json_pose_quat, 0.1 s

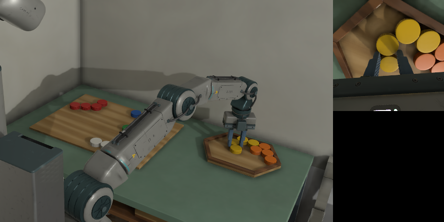R 731 -183 34, 0 0 -100, 51 -86 0, 33. Base. Camera -707 -567 901, 80 38 -46, 46 -88 8
{"arm": {"position": [0.731, -0.183, 0.034], "rotation": [0.000, -0.965, -0.264, 0.001], "gripper": 0.033}, "base": [0.000, 0.000, 0.000]}

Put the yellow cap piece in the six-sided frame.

{"arm": {"gripper": 0.048}}
